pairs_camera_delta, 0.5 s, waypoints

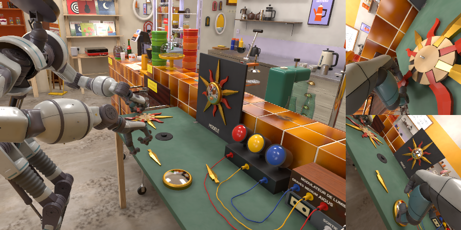R -128 147 1122, 35 88 33, 60 -48 64, 21, tips 24 29 133, 25 87 136, 9 54 93. L -256 -29 1889, -16 68 72, -89 21 -40, 10, tips 23 -36 134, 26 -77 135, 9 -55 82. Base. Camera 707, 2 -93 -38

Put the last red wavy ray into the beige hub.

R: position x=+0 y=+0 z=+0 grip=+1 thumb thumb_x=-1 thumb_y=+0 thumb_z=+0 index index_x=+0 index_y=+0 index_z=+0 middle middle_x=+0 middle_y=+0 middle_z=+0 | L: position x=+12 y=+14 z=-3 rotation rx=-2.6 ry=-1.8 rz=-0.5 grip=-10 thumb thumb_x=+1 thumb_y=-4 thumb_z=-1 index index_x=+1 index_y=+5 index_z=-2 middle middle_x=+0 middle_y=+0 middle_z=-1 | base forward=+0 left=+0 turn_left=+0.0
